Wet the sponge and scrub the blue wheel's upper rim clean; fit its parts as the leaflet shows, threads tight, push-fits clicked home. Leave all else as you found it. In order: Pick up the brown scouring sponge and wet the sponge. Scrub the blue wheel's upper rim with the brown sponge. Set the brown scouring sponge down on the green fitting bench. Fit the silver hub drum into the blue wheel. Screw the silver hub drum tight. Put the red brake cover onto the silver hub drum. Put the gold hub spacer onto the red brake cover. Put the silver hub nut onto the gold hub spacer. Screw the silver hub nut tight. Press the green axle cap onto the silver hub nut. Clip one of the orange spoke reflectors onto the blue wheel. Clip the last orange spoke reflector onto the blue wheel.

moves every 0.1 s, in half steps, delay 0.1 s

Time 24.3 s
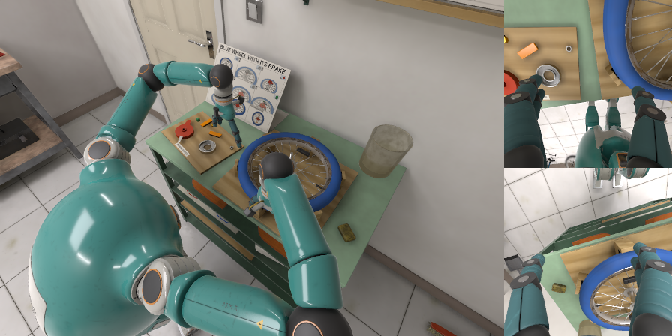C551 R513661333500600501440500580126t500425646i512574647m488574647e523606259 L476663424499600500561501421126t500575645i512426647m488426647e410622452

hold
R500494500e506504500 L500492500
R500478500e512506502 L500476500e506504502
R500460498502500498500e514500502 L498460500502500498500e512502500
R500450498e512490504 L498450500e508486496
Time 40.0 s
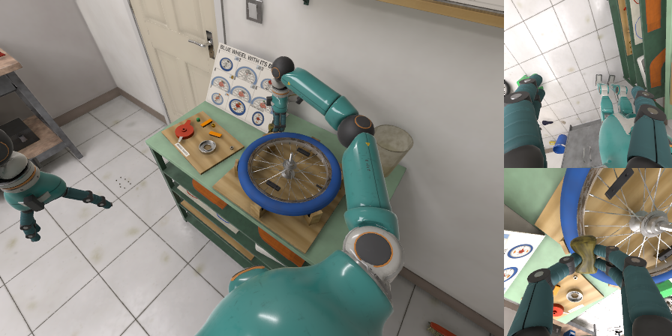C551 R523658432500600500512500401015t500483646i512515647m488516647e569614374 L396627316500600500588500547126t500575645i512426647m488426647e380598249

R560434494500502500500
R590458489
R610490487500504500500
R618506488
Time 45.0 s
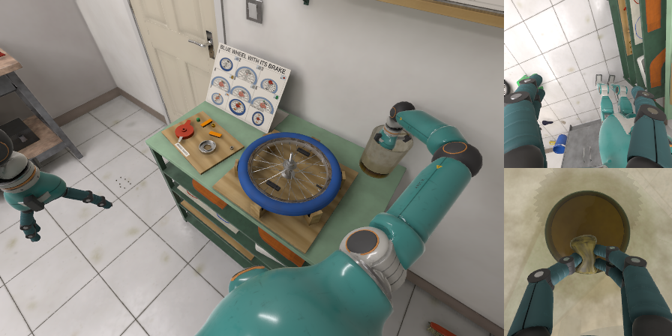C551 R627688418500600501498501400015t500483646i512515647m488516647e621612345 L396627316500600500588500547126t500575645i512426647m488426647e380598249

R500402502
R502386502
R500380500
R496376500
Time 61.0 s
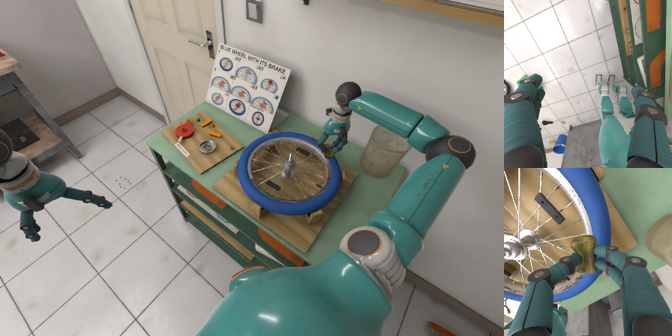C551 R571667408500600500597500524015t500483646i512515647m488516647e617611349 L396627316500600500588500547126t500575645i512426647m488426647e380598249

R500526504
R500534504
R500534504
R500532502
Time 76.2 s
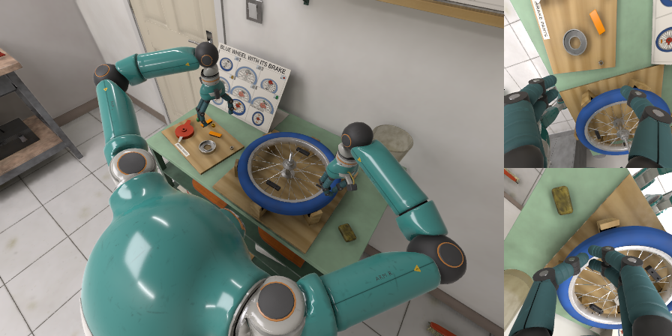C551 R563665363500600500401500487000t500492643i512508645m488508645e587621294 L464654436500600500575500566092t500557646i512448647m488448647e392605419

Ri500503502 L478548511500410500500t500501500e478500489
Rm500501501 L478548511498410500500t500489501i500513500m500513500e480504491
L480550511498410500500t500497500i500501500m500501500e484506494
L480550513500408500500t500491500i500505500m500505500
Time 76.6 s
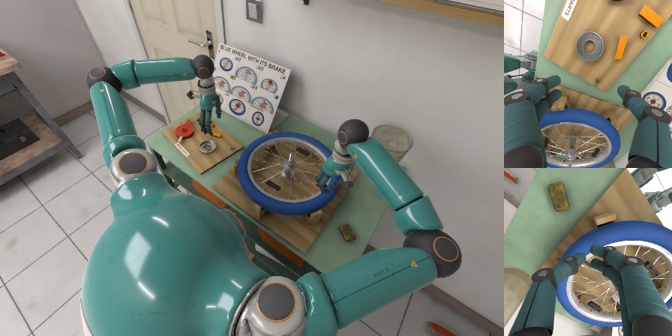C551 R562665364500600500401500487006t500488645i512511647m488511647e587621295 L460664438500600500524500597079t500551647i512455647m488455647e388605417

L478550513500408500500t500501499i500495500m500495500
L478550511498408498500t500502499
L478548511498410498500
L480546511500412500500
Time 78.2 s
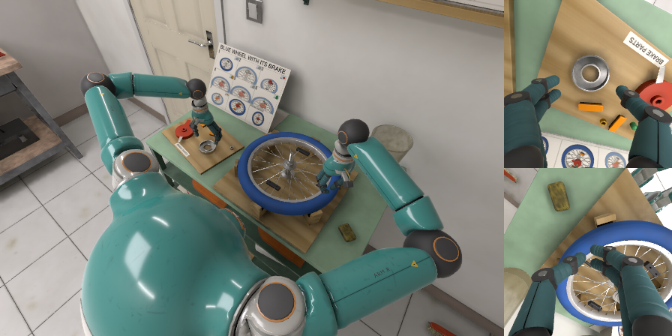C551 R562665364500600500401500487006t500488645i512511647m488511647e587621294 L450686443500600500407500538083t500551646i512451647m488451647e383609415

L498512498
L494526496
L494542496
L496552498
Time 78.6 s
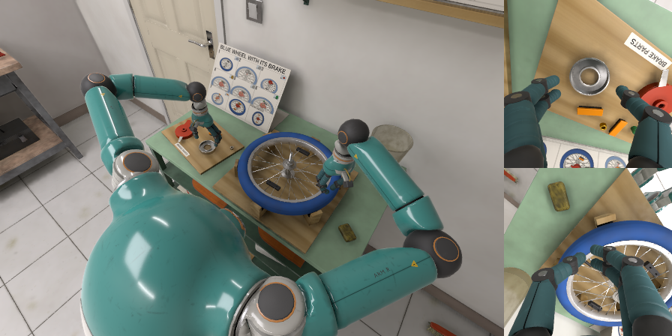C551 R562665364500600500401500487006t500488645i512511647m488511647e587621294 L449692442500600500408500538083t500551646i512451647m488451647e383610416

L496546498
L498532500
L500518500
hold
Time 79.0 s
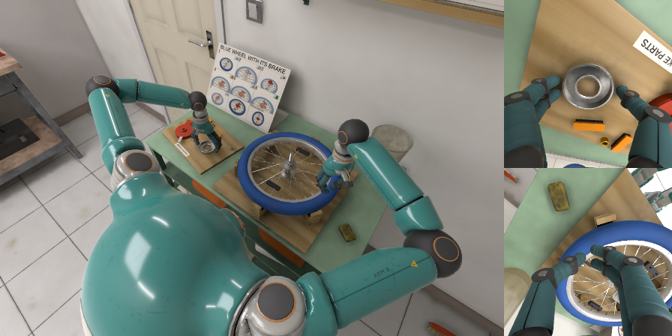C551 R562665364500600500401500487006t500488645i512511647m488511647e587621294 L448700442500600500408500538083t500551646i512451647m488451647e384612417

hold
Lt500494500i500503500m500503500
Lt500493500i500504500m500504500
hold
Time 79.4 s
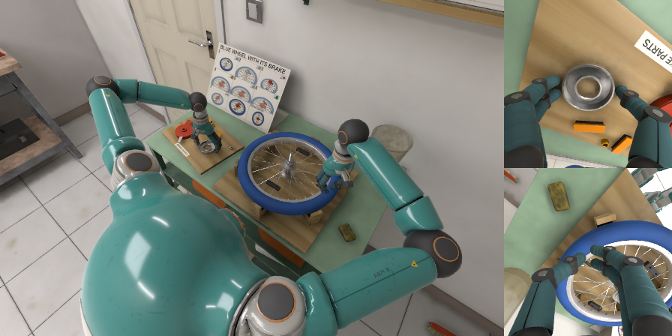C551 R562665364500600500401500487006t500488645i512511647m488511647e587621294 L448700442500600500408500538077t500547646i512453647m488453647e384612417

Lt500498500i500504500m500504500
Lt500504500i500504500m500504500
Li500504500m500504500
Li500504500m500504500
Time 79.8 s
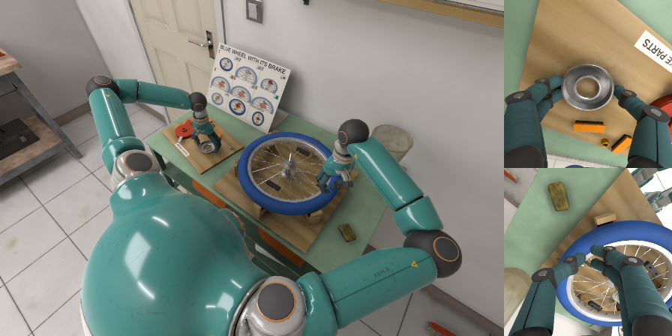C551 R562665364500600500401500487006t500488645i512511647m488511647e587621294 L448700442500600500408500538074t500548646i512456647m488457647e384612417

Li500504500m500505500
L500500500t500497500i500501500m500501500
Lt500491500i500504499m500504499
Lt500487499i500507499m500507499
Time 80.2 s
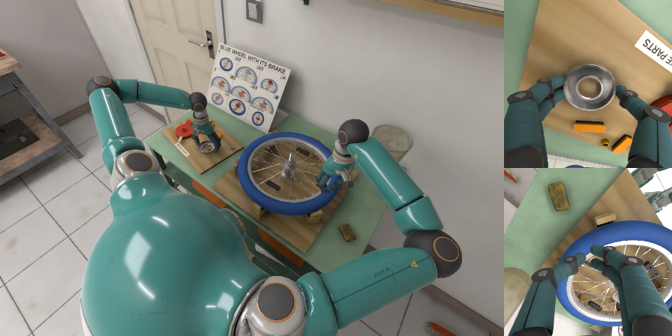C551 R562665364500600500401500487006t500488645i512511647m488511647e587621294 L448700442500600500408500538072t500548646i512458647m488459647e384612417

Lt500487499i500508499m500508499
Lt500486499i500511499m500511499
hold
hold
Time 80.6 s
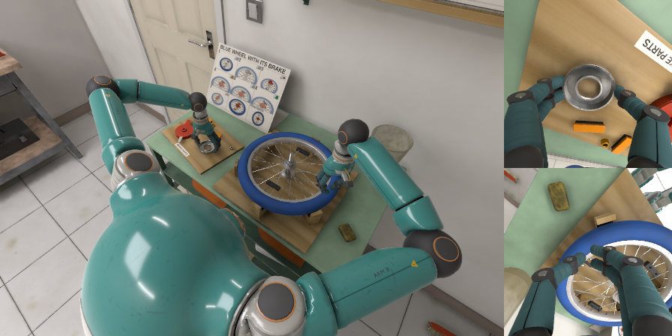C551 R562665364500600500401500487006t500488645i512511647m488511647e587621294 L448700442500600500408500538069t500545645i512459647m488460647e384612417

L500478500
L504454498
R500500500 L522430487
L545414475500504500500e514480502
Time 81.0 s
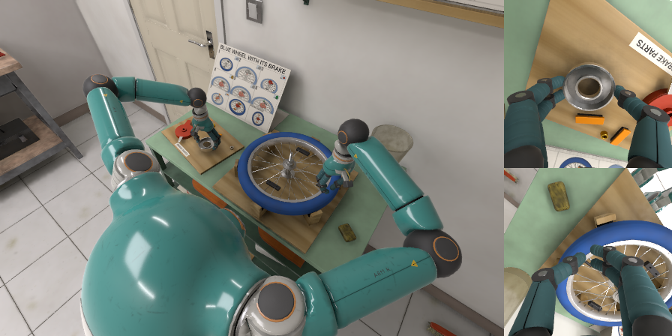C551 R562665364500600500401500487006t500488645i512511647m488511647e587621295 L450691441500600500408500538069t500545645i512459647m488460647e383610416

L565412466500508500500e534480513
L579418460500512500500e551490524
L587432455500514500500e567498530
L594446451500514500500e579496530
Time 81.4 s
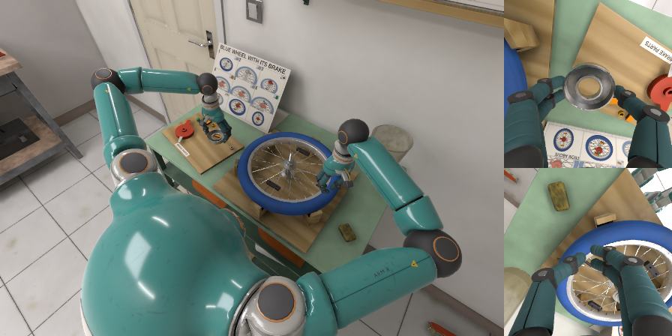C551 R562665364500600500401500487006t500488645i512511647m488511647e587621295 L467673433500600500411500546069t500545645i512459647m488460647e393607420

L598454451500514500500e591494529
L602456449500516500500e599494525
L602458449500516500500e606494517
L602458449498514500500e606490509
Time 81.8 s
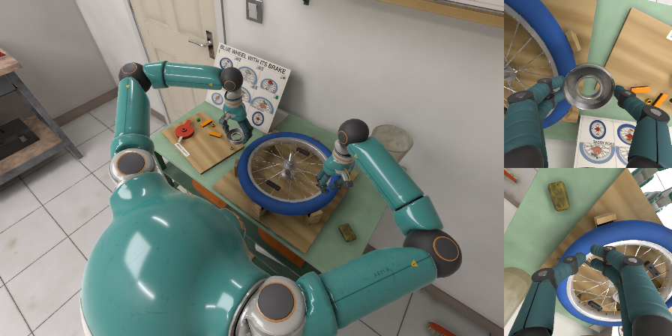C551 R562665364500600499401500487006t500488645i512511647m488511647e587621295 L490664422500600501417499556069t500545645i512459647m488460647e415606426

L602456449498514500500e606484499
L600460449500516500500e606486491
L602462447500516498500e607482481
L602470447500514498500e609486473
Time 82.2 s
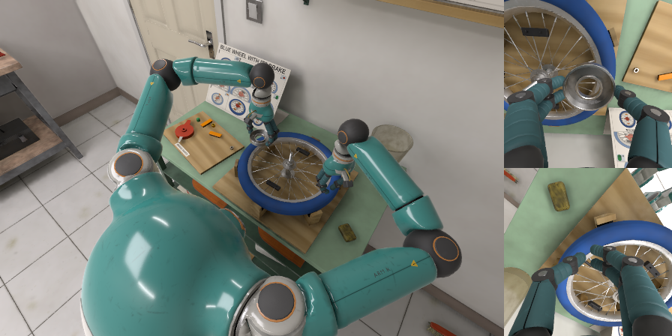C551 R562665364500600500401500487006t500488645i512511647m488511647e587621295 L513654410500600500424500565069t500545645i512459647m488460647e439602424

L602488449500514500500
L597500453500512500500
L573508464500508498500
L547514475500506498500
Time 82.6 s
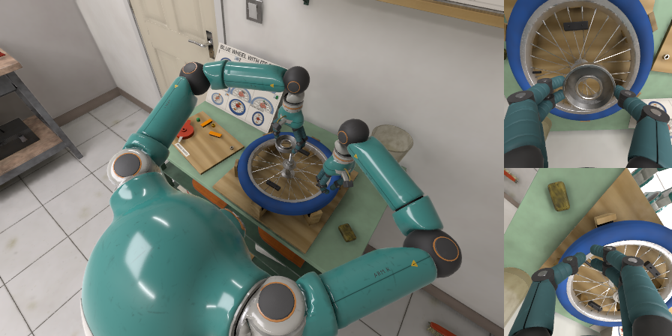C551 R563665364500600500401500487006t500488645i512511647m488511647e587621295 L533654400499600500430500571069t500545645i512459647m488460647e460603417

L522510489
hold
hold
hold
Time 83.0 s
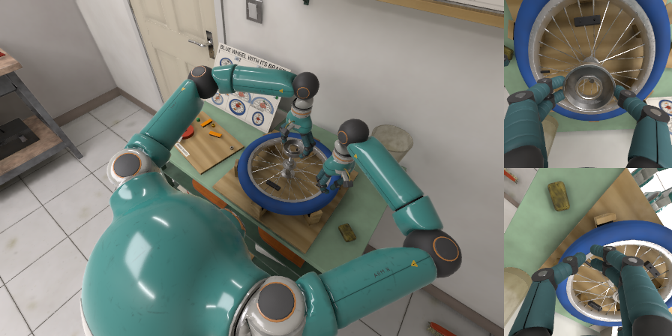C551 R562665364500600500401500487006t500488645i512511647m488511647e587621295 L536655399500600500431500572069t500545645i512459647m488460647e463604416

L500498500
hold
hold
L496514504
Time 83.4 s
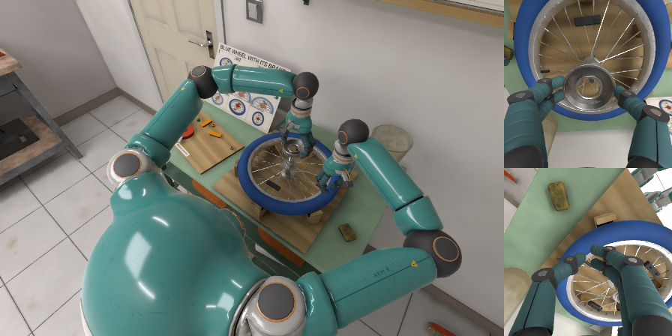C551 R562665364500600500401500487006t500488645i512511647m488511647e587621295 L536655399500600500431500572069t500545645i512459647m488460647e463604416

L492532508
L494548506
L498556502
L500552500
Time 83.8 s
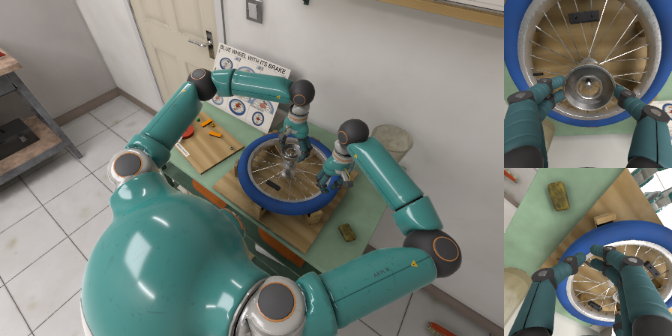C551 R562665364500600500401500487006t500488645i512511647m488511647e587621295 L535665400500600500431500572069t500545645i512459647m488460647e462608418

L500542498
L500524498
hold
hold
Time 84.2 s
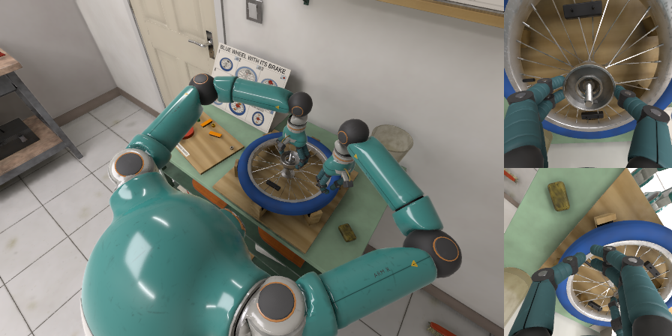C551 R562665364500600500401500487006t500488645i512511647m488511647e587621295 L535671400500600500431500572069t500545645i512459647m488460647e462611418

hold
L500502500
L500506502
L500508500
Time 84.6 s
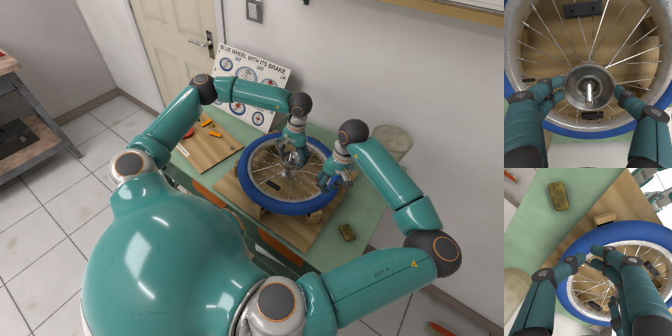C551 R562665364500600500401500487006t500488645i512511647m488511647e587621295 L535672400500600500431500572069t500545645i512459647m488460647e462612418

L500508500
L500508500
L500508500
L500508502
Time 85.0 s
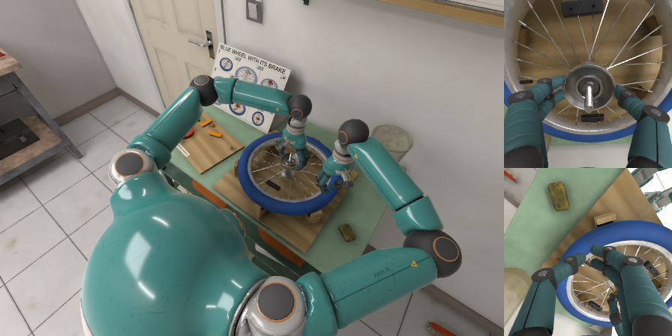C551 R562665364500600500401500487006t500488645i512511647m488511647e587621295 L535674400500600500431500572068t500545645i512459647m488460647e462613418

L500508502
L500498500
hold
hold
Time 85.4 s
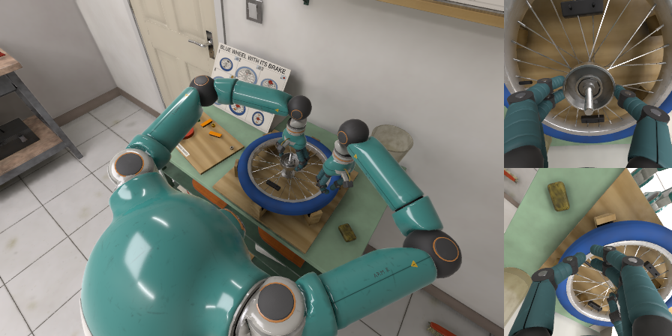C551 R563665364500600500401500487006t500488645i512511647m488511647e587621295 L535674400500600500431500572068t500545645i512459647m488460647e462613418

hold
hold
L500500502
L500500502500508500500
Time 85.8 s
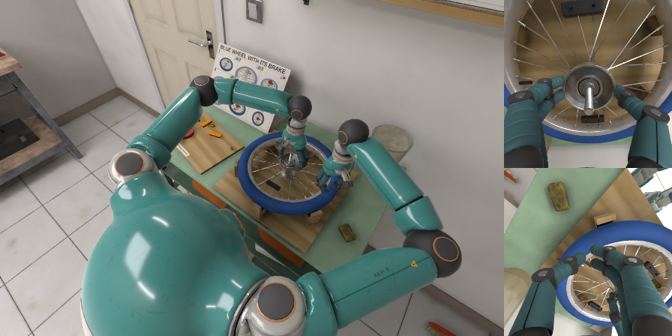C551 R562665364500600500401500487006t500488645i512511647m488511647e587621295 L535674400500600500431500572068t500545645i512459647m488460647e462613418

L500502502502536500500
L498504502502568500500t500488499i500510499m500510499
L498504500500590500500
L498504502500602500500
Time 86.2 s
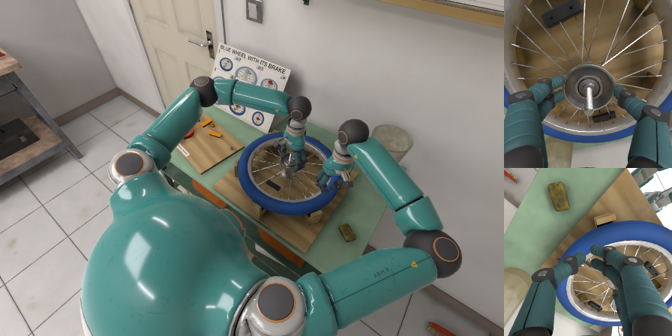C551 R562665364500600500401500487006t500488645i512511647m488511647e587621295 L534674399500600500470500595069t500545645i512459647m488460647e462614419

L498504502502606500500t500489499i500509499m500509499
L498504502502608500500
L496504502502608500500
L496502502502608498500
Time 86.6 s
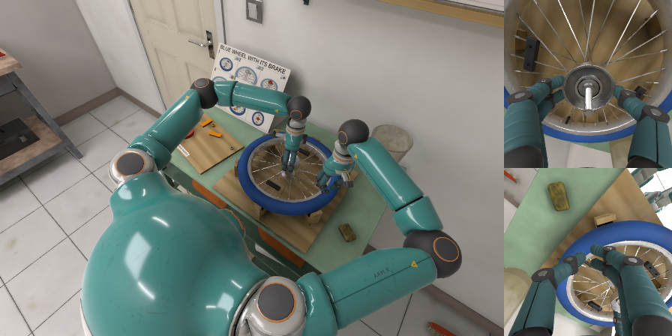C551 R562665364500600500401500487006t500488645i512511647m488511647e587621295 L534674399500600500548500588069t500545645i512459646m488459647e462616419

L496502504502608500500
L498504504502608500500e500500500
L498504504502608500500
L498502504502606498500
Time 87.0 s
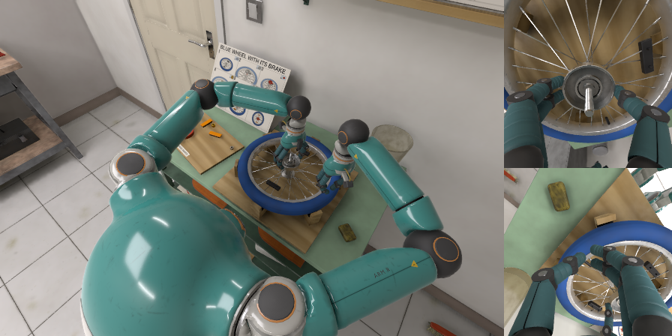C551 R562665364500600500401500487006t500488645i512511647m488511647e587621295 L534674400500600500597500526069t500545645i512459646m488460646e462617419

L498502504502608498500
L498502506502608498500
L500502506502608498500
L500502506502608498500
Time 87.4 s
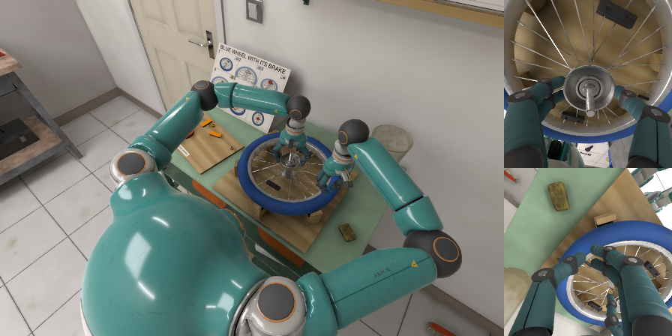C551 R562665364500600500401500487006t500488645i512511647m488511647e587621295 L534675400500600500585500447069t500546645i512460646m488460646e462618419

L500502504502606498500
L500502504502608498500
L502500504500608500500
L502500504500608500500
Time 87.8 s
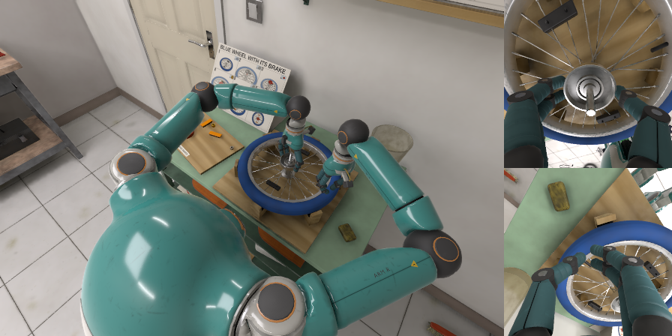C551 R562665364500600500401500487006t500488645i512511647m488511647e587621295 L534674400500600500520500402069t500547645i512461646m488461646e462620419

L502500502500606498500i500506500m500507500e500498500
L502500502500606498500
L502500502502608500500
L500500502502608500500
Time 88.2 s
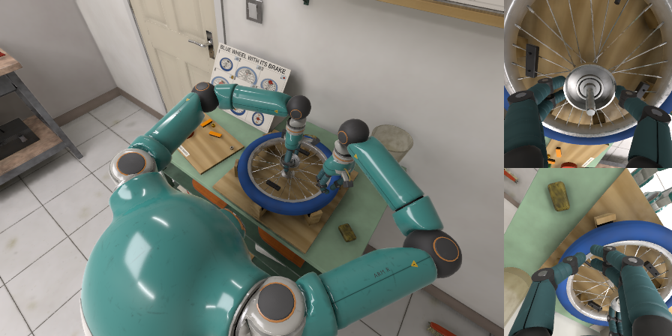C551 R562665364500600500401500487006t500488645i512511647m488511647e587621295 L535674400500600501443501418069t500547645i512460647m488461647e462620419

L500500502500608500500
L500500502500604500500
L500500500502596500500
L500500502502578500500t500491500i500505500m500505500
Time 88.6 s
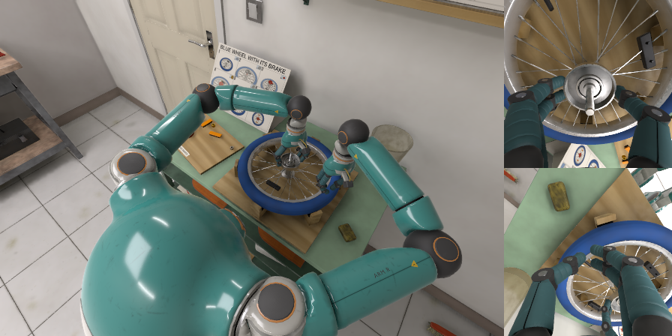C551 R562665364500600500401500487006t500488645i512511647m488511647e587621295 L535674400500600500402501480069t500546645i512460647m488460647e462621419

L500500502500546500500t500498500i500502500m500502500
L500500502500508500500t500501500i500499500m500499500
L498500504500464500500t500503500i500498500m500498500
L496500502500430502500t500504500i500497500m500497500
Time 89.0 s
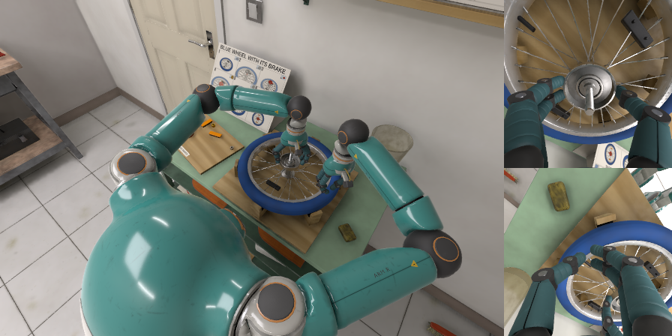C551 R562665364500600500401500487006t500488645i512511647m488511647e587621295 L535674400501600500401501488072t500548645i512458647m488459647e462621419

L496500500498408502500t500504500i500497500m500497500
L498500498498396500500t500501500i500497500
L500500500498392500500t500499500i500498500m500498500e498490500
L500500500498392500500t500498500i500497500m500496500
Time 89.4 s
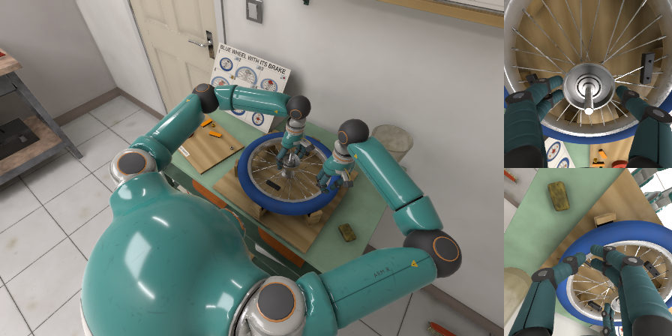C551 R562665364500600500401500487006t500488645i512511647m488511647e587621295 L534674400500600500436500423078t500551645i512455647m488456647e462620419

L500500500500390500500
L500502498500392500500
L500500498498392500500t500499500
L500500500498392500500
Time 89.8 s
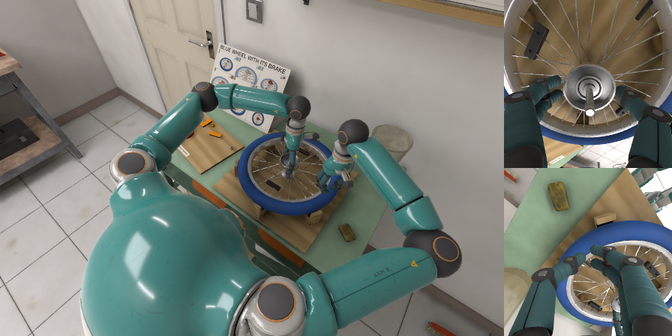C551 R562665364500600500401500487006t500488645i512511647m488511647e587621295 L534675400500600500513500401079t500549645i512453647m488453647e462619419

L500500502498392500500
L500500500498392502500
L500500500498390502500
L500500500500392500500
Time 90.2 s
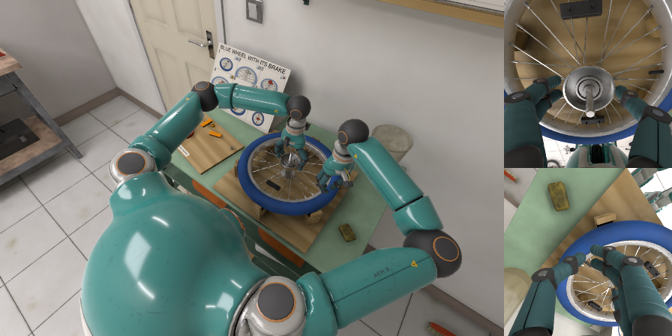C551 R562665364500600500401500487006t500488645i512511647m488511647e587621295 L534674400500600500576500435079t500549645i512453647m488453647e462619419

L500500500500392500500
L500500500498390500500e500488500
L500500500498392500500
L500500500498392500500
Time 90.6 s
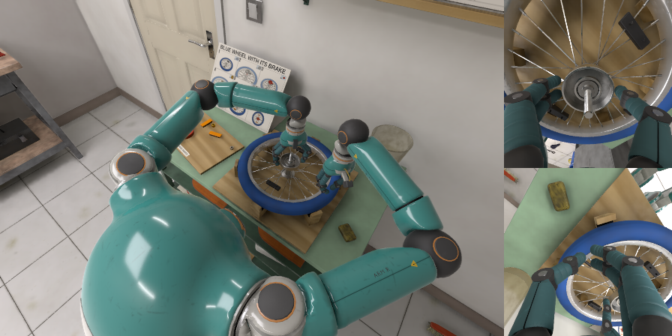C551 R562665364500600500401500487006t500488645i512511647m488511647e587622295 L534675400500600500598500522079t500549645i512453647m488453647e462617419

L500498500498392500500
L500500500498392502500
L500500500498392502500
L500500500500392500500
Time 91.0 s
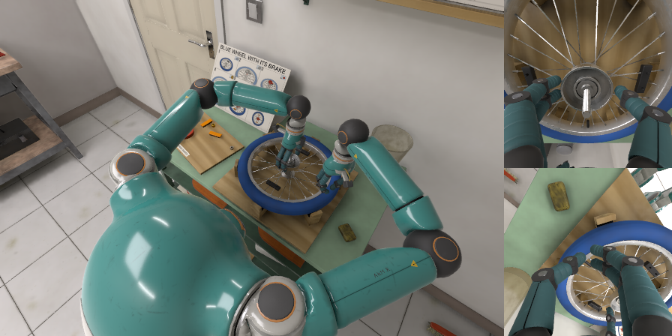C551 R562665364500600500401500487006t500488645i512511647m488511647e587621295 L534675400500600500550500587079t500549645i512453647m488453647e462616419

L500500500500392500500
L500500500498392500500
L500500500498392500500
L500500500498394502500
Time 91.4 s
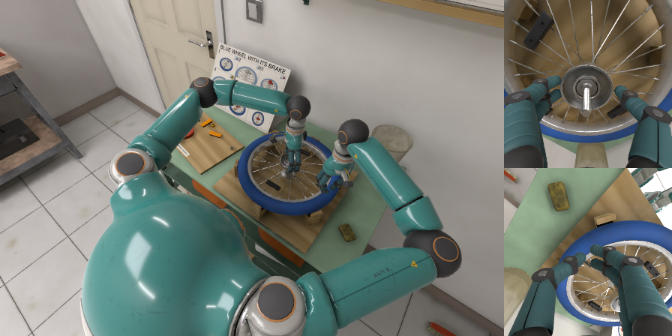C551 R562665364500600500401500487006t500488645i512511647m488511647e587621295 L534674400501600500470500596079t500549645i512453647m488453647e461615419

L500500500498404502500
L500500500500422500500t500495501i500504500m500504500
L500500500500458500500t500495501
L500500500500488500500t500496500i500504500m500504500
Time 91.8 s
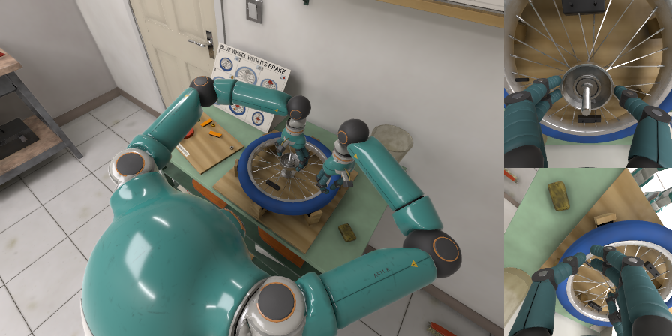C551 R562665364500600500401500487006t500488645i512511647m488511647e587621295 L534674400500600500424500565073t500545646i512455647m488455647e462614419

L500500500t500498500i500499500m500505500
Lt500501500i500501500m500501500
Lt500497500i500504500m500503500
Lt500492499i500508499m500506499
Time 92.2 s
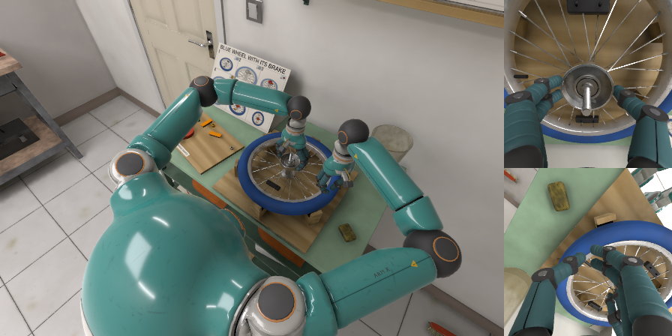C551 R562665364500600500401500487006t500488645i512511647m488511647e587621295 L534675400500600500424500565072t500545646i512455647m488456647e462614419

L500500500500508500500t500491499m500508499
L500500500500538500500t500490499i500510499m500510499e498498500
L500500500500570500500
L500500500500592500500
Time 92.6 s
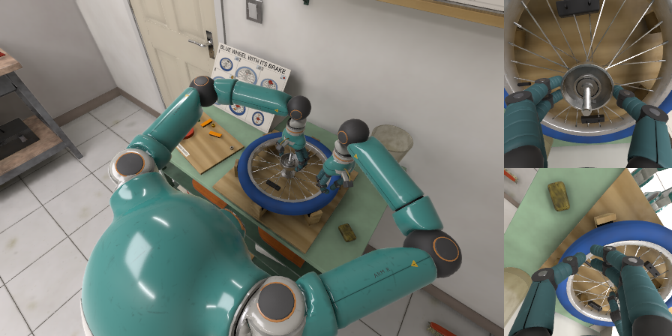C551 R563665364500600500401500487006t500488645i512511647m488511647e587621295 L534675400500600500445500584069t500543646i512457647m488457647e462614419

L498500500502602500500
L498500500502608498500
L498500502500608500500
L498500502502608500500
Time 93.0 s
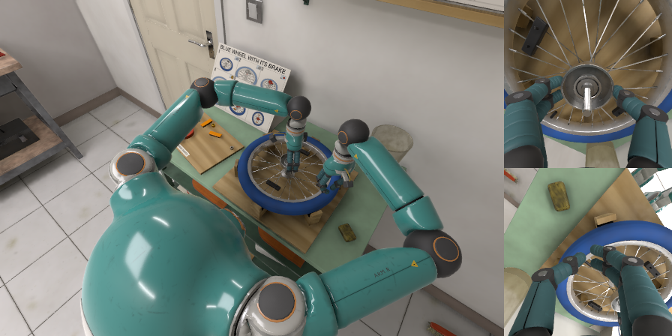C551 R563665364500600500401500487006t500488645i512511647m488511647e587621295 L534675400500600500522500598069t500543646i512457646m488457646e462616419

L498500502502608500500
L498500502502610500500e498498500
L498500502502608500500
L498500504502608498500
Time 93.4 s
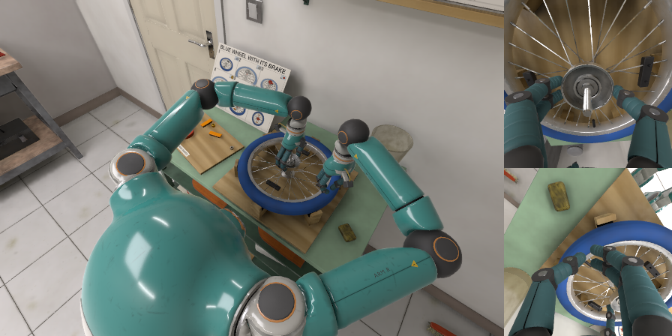C551 R563665364500600500401500487006t500488645i512511647m488511647e587621295 L534675400500600500587500550069t500544646i512457646m488458646e462616419

L498500504502608498500
L498500504502608500500
L498500504502608500500
L500500504502608498500
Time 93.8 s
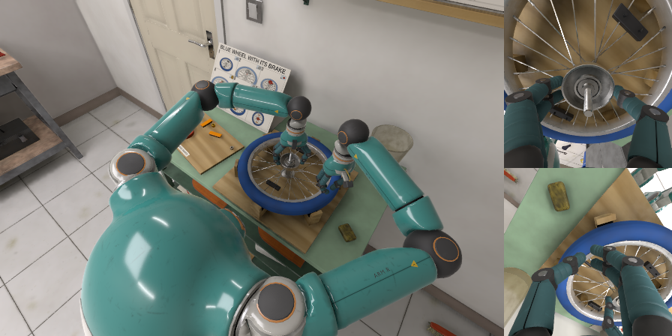C551 R563665364500600500401500487006t500488645i512511647m488511647e587621295 L534675400499600500595500470069t500544646i512458646m488458646e462618419

L500498504502608498500
L500498504502608498500
L500500504500608498500
L502500504500608498500
